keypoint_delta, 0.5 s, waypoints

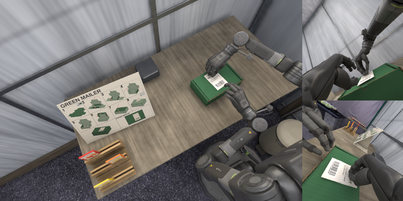R 248 917 528, -11 98 -19, -89 -18 -42, 0, tips 16 42 123, 21 54 125, 5 55 124, -12 57 122, -27 59 110. L 300 882 419, -45 47 76, 27 88 -39, 26, tips 15 -26 124, 24 -67 126, 6 -68 125, -10 -40 66, -21 -39 59. Base. Camera 1008, -11 92 39, 99 11 0

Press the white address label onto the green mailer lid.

R509480480506501502498499498t499495502i500502501m499501501r500500500l500500500 L389456484526528485518528499t500500500i500500500m500500500r500500500l500500500 B500500500
